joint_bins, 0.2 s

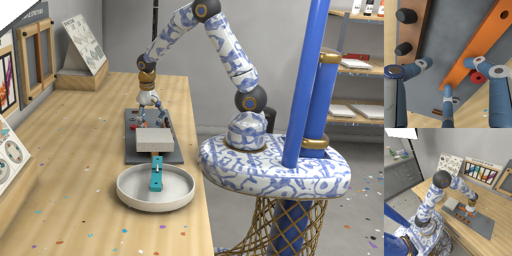R joints 16 27 -13 114 1 41 -28, 419 -210 901, -6 -8 -99, 100 0 -6, 60, tips 0 -38 147, 32 19 146, -33 19 146. Torso joints 530. Base. Camera 357 1231 1475, -8 -92 -38, -100 5 8

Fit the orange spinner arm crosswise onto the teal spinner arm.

129 128 128 127 128 128 127 106 128 128 128 128 128 128 128 128 128 128 128 128 128
